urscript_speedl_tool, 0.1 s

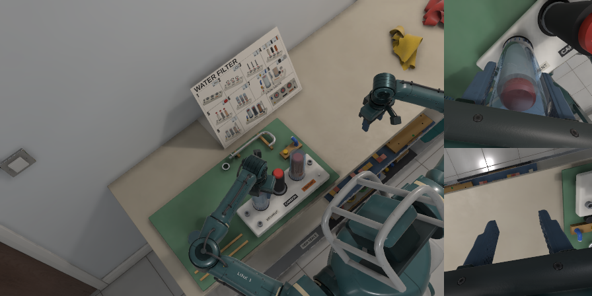R 327 1330 769, 0 100 0, -78 0 -62, 54. L -64 1426 575, 0 100 0, 96 0 -29, 58. Base. Camera 2393, -12 88 47, 99 13 0

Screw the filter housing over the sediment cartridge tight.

speedl(in_tool([0.000, 0.000, 0.000, 0.00, 0.00, 0.00]), a=5) # right
rq_move(129) # right
speedl(in_tool([0.000, 0.000, 0.000, 0.00, 0.00, 0.05]), a=5) # left
rq_move(144) # left
set_base([0.000, 0.000, 0.00])
